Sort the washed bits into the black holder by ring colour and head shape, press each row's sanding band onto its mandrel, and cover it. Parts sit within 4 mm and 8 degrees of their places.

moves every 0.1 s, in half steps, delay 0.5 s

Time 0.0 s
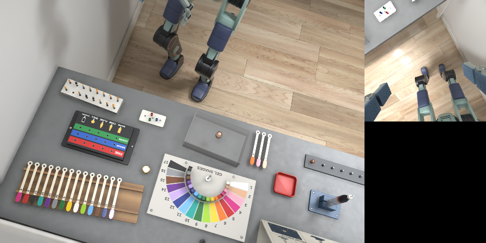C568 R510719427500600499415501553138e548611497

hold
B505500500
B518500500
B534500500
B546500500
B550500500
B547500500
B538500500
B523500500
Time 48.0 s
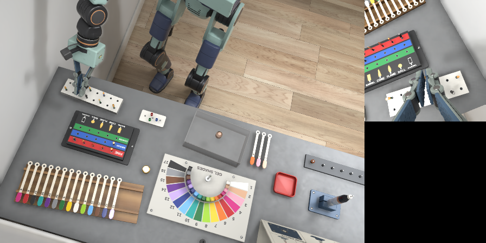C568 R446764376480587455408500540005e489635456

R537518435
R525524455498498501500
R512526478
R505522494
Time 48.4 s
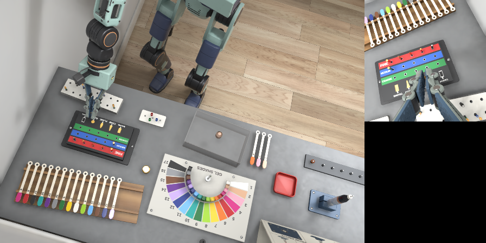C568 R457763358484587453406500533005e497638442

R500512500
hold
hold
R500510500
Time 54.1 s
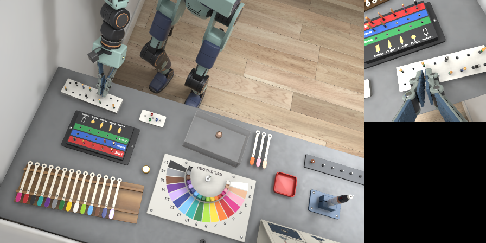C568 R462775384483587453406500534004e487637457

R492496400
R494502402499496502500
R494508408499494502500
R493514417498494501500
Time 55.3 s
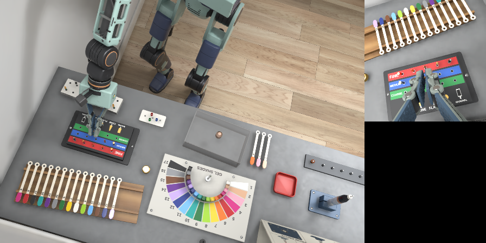C568 R459767343487587452404500527004e496646435

R498518501
R500520500
R500516500
R500514500
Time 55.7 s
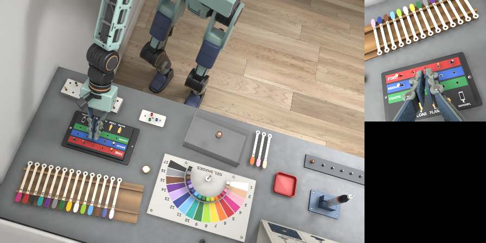C568 R459770343486586452404500527004e495648434

R500514500
R501516502
R500516500502500499510
R500510500502500499507
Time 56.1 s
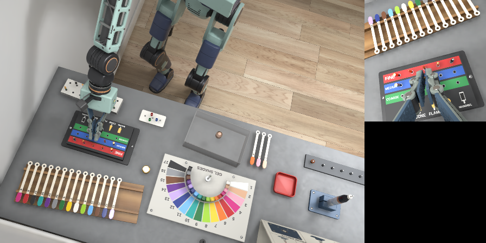C568 R459773343487587452404500527004e494650433

hold
hold
R501496502
R500480500
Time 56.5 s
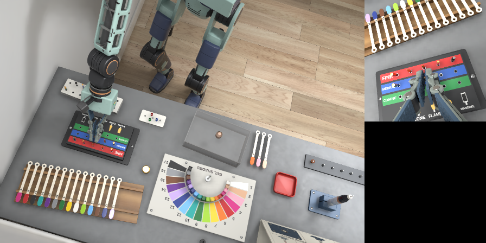C568 R459776343486586452404500527004e493652432

R500462500
R499456502
R496460509
R489470534500502500500
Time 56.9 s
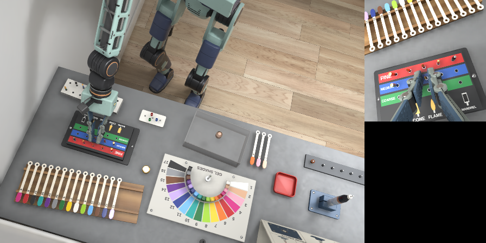C568 R459777343487587452404500527013e493653431

R482478559500504500500
R474490583500508500500
R469498594500510500500
R467504601500510500500
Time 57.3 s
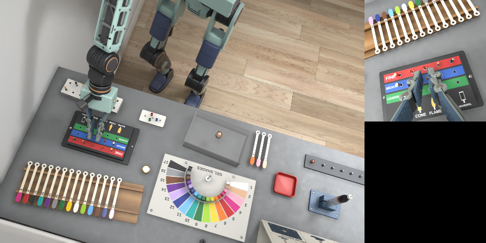C568 R459771343486587452404500527013e495648433

R469504601499510498500
R470506598499510498500
R471508594500510500500
R475514578502508499500
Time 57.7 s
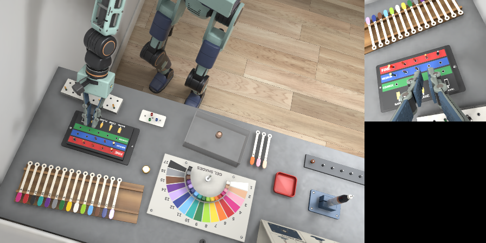C568 R455766355484587453405500531013e494641442

R481516557502506499500
R489518534
R496516516
R499510504
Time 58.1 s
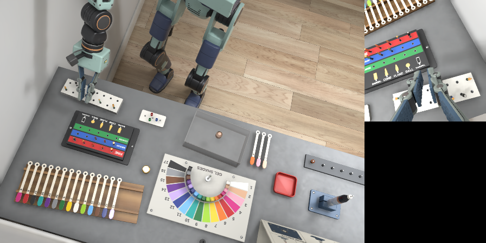C568 R448767377481586453408500538013e487637457

hold
hold
R498512501
R498524501
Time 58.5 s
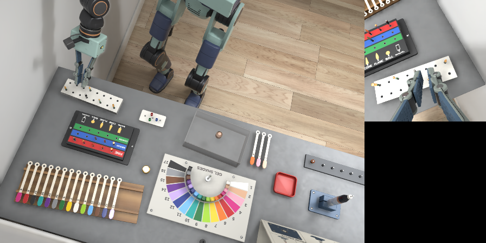C568 R444769390479587455409500542013e483637465

R500528500
R500528500
R500522500
R500516500
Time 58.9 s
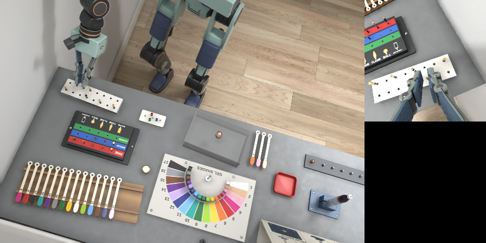C568 R444771391479587455409500542013e483637465

hold
hold
R500500500500500500487
R500500500
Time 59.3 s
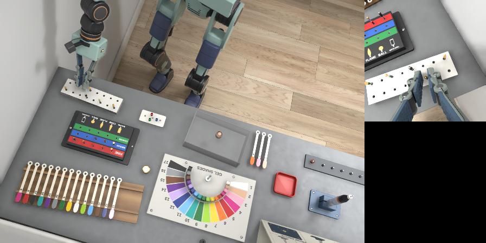C568 R443777391479587455409500542013e480641463

hold
hold
hold
hold
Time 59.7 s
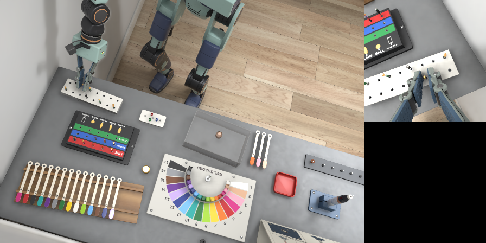C568 R443779391479587455409500542013e479643463

R500496500
R500478500
R500460500
R501448496
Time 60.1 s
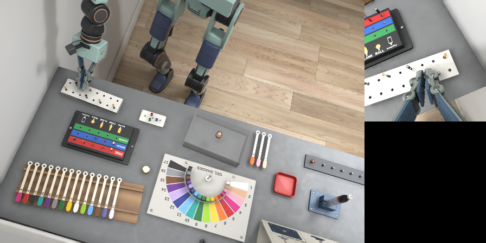C568 R443779391479587455409500542004e479643463

R502444487
R506452465500496500500
R509464439500494500500
R513482417500492500500
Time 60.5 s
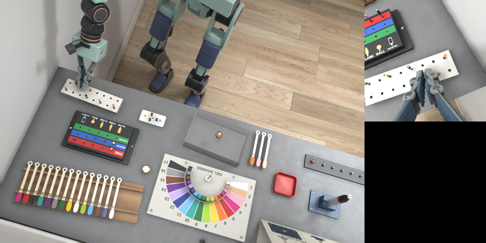C568 R443777391479587455409500542004e480641463

R517492401500490500500
R517500395500488500500
R516502396498488501500
R517506401498488501500
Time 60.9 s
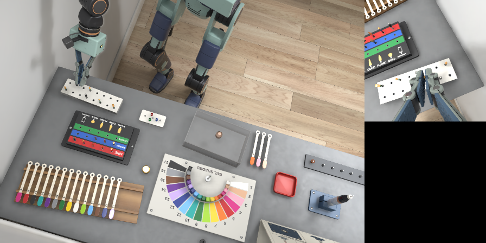C568 R444767389479587455409500542004e486634464

R516510410499490502500
R511518430499494502500e510536449
R508526454e505530461
R504526478500498500500e498524478
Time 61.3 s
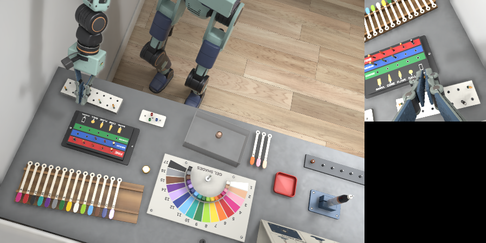C568 R447763370483587454407500535004e489638452

R500520494e495516491
R500512500e497508497
hold
hold
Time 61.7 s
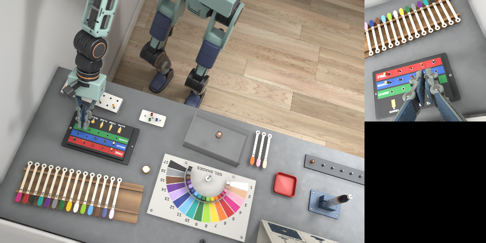C568 R451765348486587452404500527004e491646439

hold
R500510500
R501520502
R500520500
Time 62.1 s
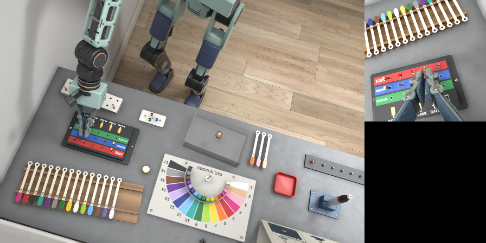C568 R452770345487587452404500527004e491650436

R500516500
R500514500
R500514500
R500516500
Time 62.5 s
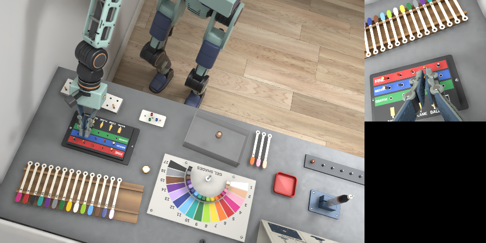C568 R452771345487587452404500527004e490650436

R500514500500500500510
R500508500500500500507
hold
R500500500
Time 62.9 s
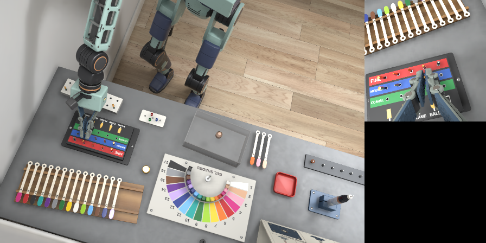C568 R452775345487587452404500527004e489653435

R500498500
R500480500
R500462500
R499456502
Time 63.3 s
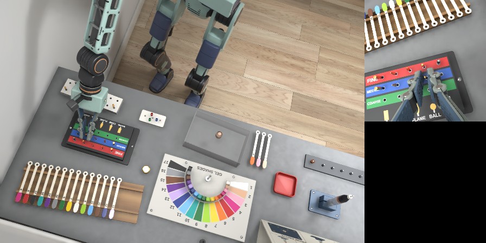C568 R452777345487587452404500527013e489654434

R498462509
R497470532500502500500
R494478558500504500500
R491490584499506498500
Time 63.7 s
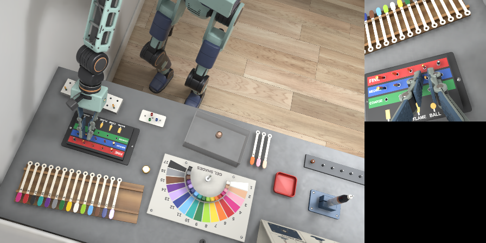C568 R452776345487587452404500527013e489653434

R488500595499506498500
R486506602500506500500
R490510595500506500500
R493514577
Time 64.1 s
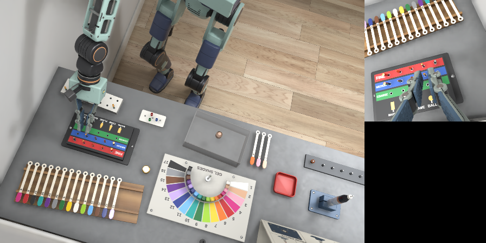C568 R451767350486587452404499528013e491647439

R493518560501502498500
R495518535
R498516515
R499510504
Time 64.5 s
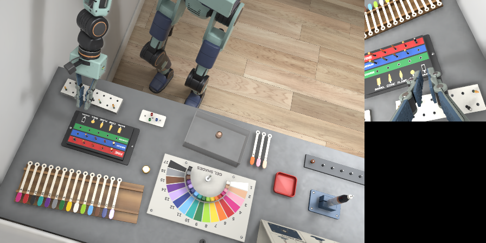C568 R448767370483586453405500532013e487640452

hold
hold
hold
R501512498
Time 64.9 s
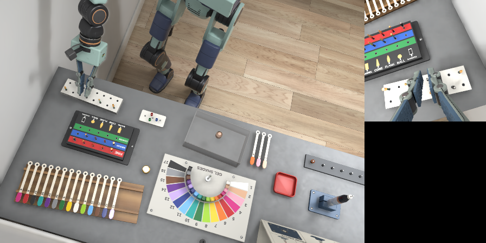C568 R447770381483587453406500534013e483639461

R501526498
R502526499
R501520502
hold
hold
